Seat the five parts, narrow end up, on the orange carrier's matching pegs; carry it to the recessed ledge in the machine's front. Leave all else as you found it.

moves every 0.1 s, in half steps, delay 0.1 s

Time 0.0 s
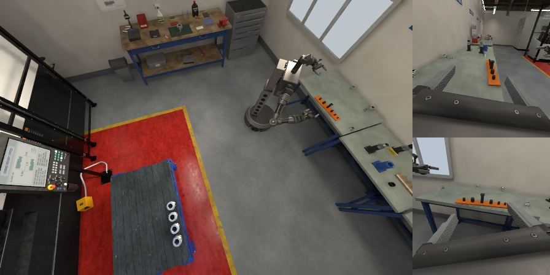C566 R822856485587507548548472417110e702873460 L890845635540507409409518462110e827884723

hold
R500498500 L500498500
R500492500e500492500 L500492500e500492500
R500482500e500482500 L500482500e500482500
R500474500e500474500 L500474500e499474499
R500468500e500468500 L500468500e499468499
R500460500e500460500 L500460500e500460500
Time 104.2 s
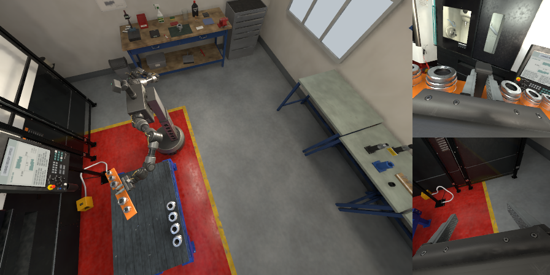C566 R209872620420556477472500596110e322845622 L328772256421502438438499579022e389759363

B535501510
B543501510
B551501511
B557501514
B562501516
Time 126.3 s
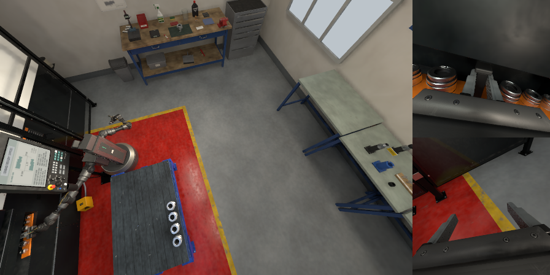C566 R060999564417556506507500600110e167999525 L000935152407502463463499593022e081944244

L500498503
L503500503
L501498504
L501500504
L501502504
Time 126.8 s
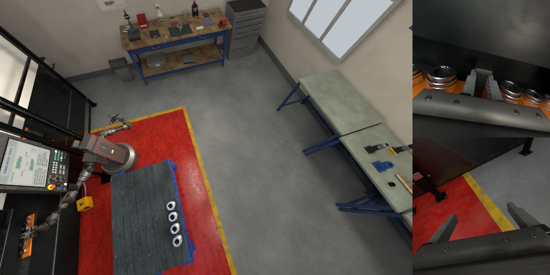C566 R060999564417556506507500600110e167999525 L000938152407501463463500593022e079946243

hold
L500504503
hold
L500510503500500497526
hold
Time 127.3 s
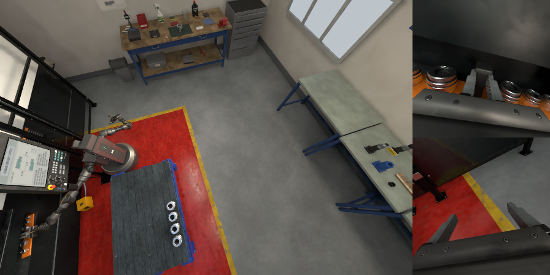C566 R060999564417556506507500600110e167999525 L000938152407500463463500593022e080946243

hold
hold
hold
L504502502
L508502503
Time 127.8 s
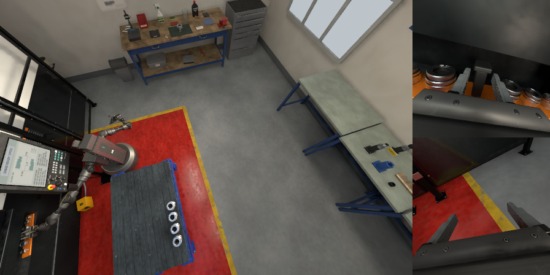C566 R060999564417556506507500600110e167999525 L000939153407501463463501593048e081947243

L511502504
L510502505
L511500506
L512498505
L514498507
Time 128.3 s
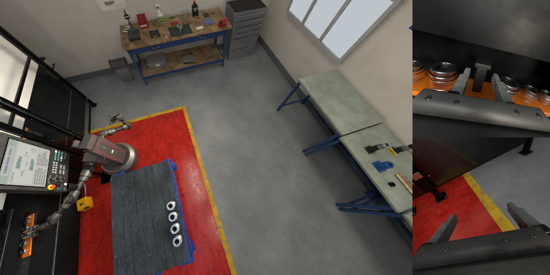C566 R060999564417556506507500600110e167999525 L000939154407501463463500593048e088946242

L517500507500500500503
L519498510
L523498511500500500504
L533496513
L544496517500502500508
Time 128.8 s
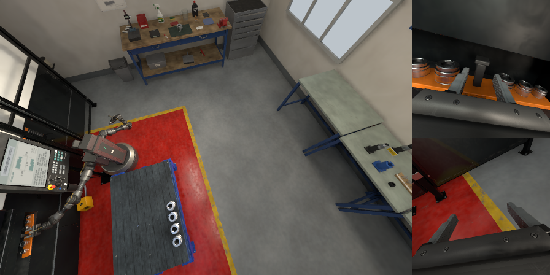C566 R060999564417556506507500600110e167999525 L005939156407501462462501593054e097947241

L559498525
L575500530501500499507
L577498530e595482520
L570498528
L552498523
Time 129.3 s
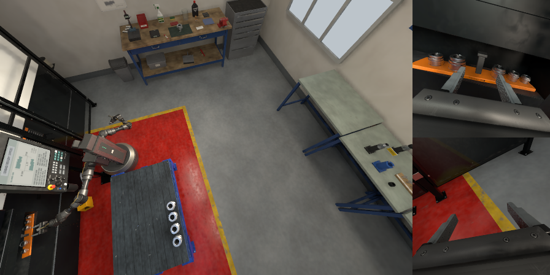C566 R060999564417556506507500600110e167999525 L023939163407501462462500593069e120944244

L534498515
L516498510
L505498503500502500503
hold
hold
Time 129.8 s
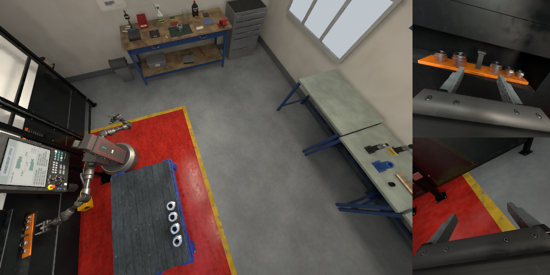C566 R060999564417556506507500600110e167999525 L030938166407501463463500593072e129943247

hold
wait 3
L497502497
L496506496
L496508496
hold
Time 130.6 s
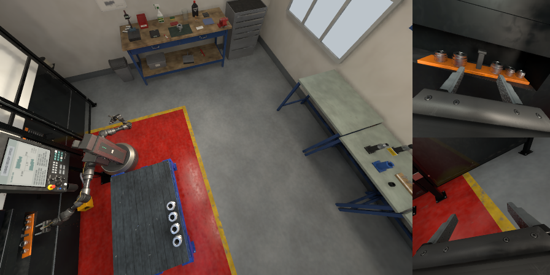C566 R060999564417556506507500600110e167999525 L029939165407501463463500593072e128944246

hold
hold
hold
hold
hold
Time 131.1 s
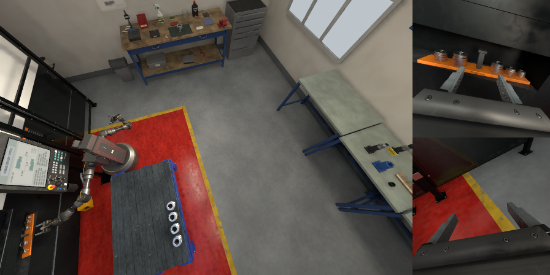C566 R060999564417556506507500600110e167999525 L029940165407501463463500593072e128944246

hold
hold
hold
hold
hold
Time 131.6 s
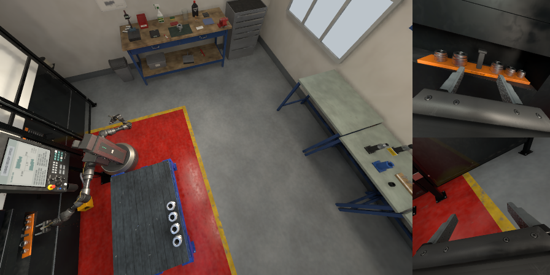C566 R060999564417556506507500600110e167999525 L029940165407501463463500593072e128944246

done
